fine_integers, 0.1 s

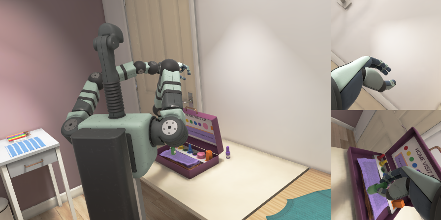R 460 -85 149, 0 0 -100, 100 -6 0, 10, tips 13 27 104, 20 49 105, 6 49 105, -8 36 47. L 611 -163 491, 40 -49 -77, -48 60 -64, 24, tips 13 -21 104, 20 -58 105, 5 -58 106, -9 -34 56. Base. Camera -884 -500 798, 91 29 -30, 27 -96 -11
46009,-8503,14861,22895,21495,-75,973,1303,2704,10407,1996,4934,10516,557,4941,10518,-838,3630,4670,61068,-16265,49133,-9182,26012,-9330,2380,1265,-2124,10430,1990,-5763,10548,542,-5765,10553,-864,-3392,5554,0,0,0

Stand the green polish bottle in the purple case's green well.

52360,-9114,14462,23595,20651,4,0,1466,4016,10001,1839,4142,10226,496,4335,10216,-836,3634,4662,61142,-16299,49080,-9172,26010,-9333,2390,1280,-2131,10432,1988,-5768,10547,539,-5771,10550,-864,-3391,5564,8,-4,1
